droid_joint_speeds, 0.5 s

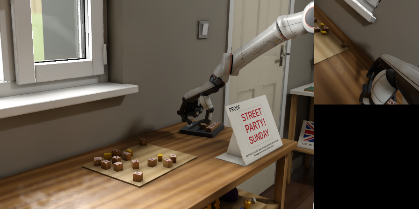R joints 30 24 97 26 37 -64, 669 -251 807, -1 2 -100, 100 -1 -1, 12, tips 24 43 155, 24 91 157, 9 62 105, -14 57 94, -31 55 84. Torso joints 349. Base. Camera 179 1162 1218, 42 -88 -21, -90 -43 1

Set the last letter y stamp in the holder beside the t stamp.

[-0.47, -0.26, 0.37, -0.18, -0.34, 0.62, 0.91, 0.000, 0.000, 0.000, 0.000, 0.000, 0.000, 0.000, 0.000, 0.000, 0.000, 0.000, 0.000, 0.000, 0.000, 0.000, 0.000, 0.000, 0.000, 0.000]
